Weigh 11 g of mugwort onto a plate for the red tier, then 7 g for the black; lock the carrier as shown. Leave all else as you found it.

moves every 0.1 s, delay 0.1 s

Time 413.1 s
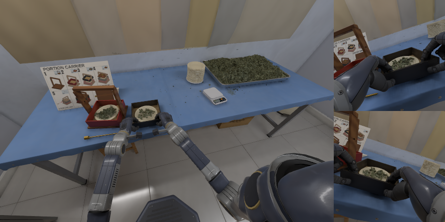C547 R485647365454580538492454588010t515534625i524559626m506560625r490541566l479539559e562634264 L454647358526580554529547417011t515467624i524440625m506442626r490460566l478461560e444636232 E488547

Ri500494500m500495500 Lt500496500i500505500m500506499
Ri499499499m500495500 Lt499500500i500505500m500505500
Rm500495500 Lt500501500i499506500m500500499
Rt501505499i499495498m500499499 Lt501491497i498504498m500503498l501500499
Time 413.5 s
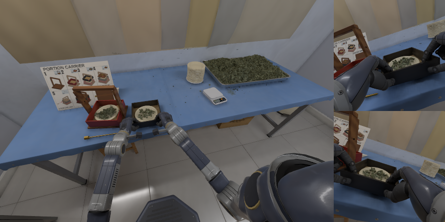C547 R485647365454580538492454588007t515532624i524555626m506554625r490541566l479539559e562634264 L454647358526580554529547417006t515467625i525444626m506447626r490460566l478461560e444636232 E488547

Rt502513496i499491498m500496497r500500498l500500498 Lt502481494i498507496m499506496r500500497l501500497
Rt502521493i498487496m499493495r500500497 Lt502474490i497510495m499510495
Rt502521492i497487495m499491495l501500497 Lt502477491m499510495r500500497l501500497
Rt502521492i496486495r500500497 Li498510496r500500497l501499497
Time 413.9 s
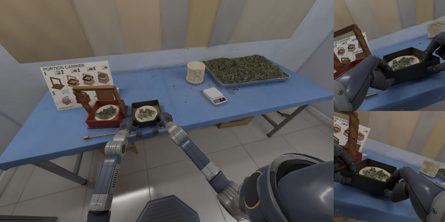C547 R485647365454580538492454588003t515535624i525553626m506552624r490541564l479539557e562634264 L454647358526581553529546416002t515464624i523445625m506447625r490460563l479461557e444636232 E488547

Rr500500497l501501498 Lm499511494
Rl500500498 Lr500500497l500500498
Rr500500497l500500498 Lr500500497l500500498
hold
